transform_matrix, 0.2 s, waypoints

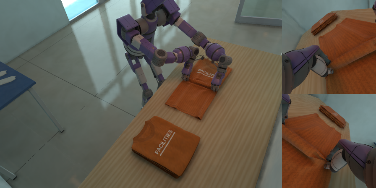R 458 52 24, 0 0 -100, 39 -92 0, 5, tips 15 30 124, 21 49 125, 5 50 125, -12 49 122. L 655 125 25, 0 0 -100, -38 92 0, 3, tips 14 -33 125, 21 -51 126, 4 -51 126, -13 -48 122. Base. Camera 1236 -795 1134, -59 32 -74, 57 82 -10
right matrix: 0.922 0.387 -0.002 0.458 0.387 -0.922 -0.003 0.052 -0.003 0.002 -1.000 0.024; gripper: 0.005; thumb: 0.015 0.030 0.124; index: 0.021 0.049 0.125; middle: 0.005 0.050 0.125; ring: -0.012 0.049 0.122
left matrix: -0.925 -0.381 0.004 0.655 -0.381 0.925 0.001 0.125 -0.004 0.000 -1.000 0.025; gripper: 0.003; thumb: 0.014 -0.033 0.125; index: 0.021 -0.051 0.126; middle: 0.004 -0.051 0.126; ring: -0.013 -0.048 0.122
base: 0.000 0.000 0.000

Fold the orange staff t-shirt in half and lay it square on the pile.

right matrix: 0.922 0.387 -0.002 0.457 0.387 -0.922 -0.004 0.051 -0.003 0.003 -1.000 0.043; gripper: 0.000; thumb: 0.020 0.073 0.103; index: 0.017 0.024 0.111; middle: 0.005 0.036 0.118; ring: -0.012 0.047 0.122
left matrix: -0.925 -0.381 0.004 0.655 -0.381 0.925 0.002 0.125 -0.004 0.000 -1.000 0.045; gripper: 0.000; thumb: 0.020 -0.075 0.103; index: 0.018 -0.027 0.113; middle: 0.005 -0.036 0.118; ring: -0.013 -0.047 0.122
